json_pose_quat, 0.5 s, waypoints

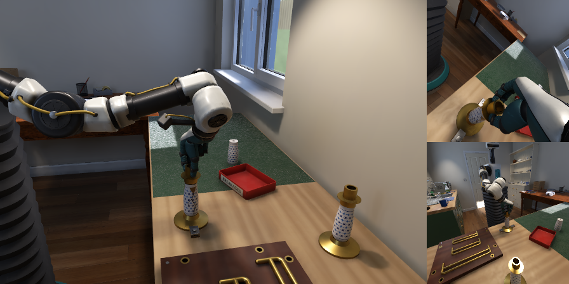R 546 -366 165, -1 0 -100, 13 99 0, 22, tips 15 29 124, 24 66 125, 6 66 125, -10 43 56, -22 42 51. Base. Camera 243 -1007 526, 47 80 -37, 87 -49 2
{"arm": {"position": [0.546, -0.366, 0.165], "rotation": [0.003, -0.067, -0.998, -0.002], "gripper": 0.022, "thumb": [0.015, 0.029, 0.124], "index": [0.024, 0.066, 0.125], "middle": [0.006, 0.066, 0.125], "ring": [-0.010, 0.043, 0.056], "little": [-0.022, 0.042, 0.051]}, "base": [0.000, 0.000, 0.000]}

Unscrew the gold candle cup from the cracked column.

{"arm": {"position": [0.545, -0.366, 0.165], "rotation": [0.003, -0.444, -0.896, 0.001], "gripper": 0.030, "thumb": [0.015, 0.024, 0.124], "index": [0.024, 0.070, 0.125], "middle": [0.006, 0.069, 0.125], "little": [-0.021, 0.041, 0.052]}, "base": [0.000, 0.001, 0.000]}
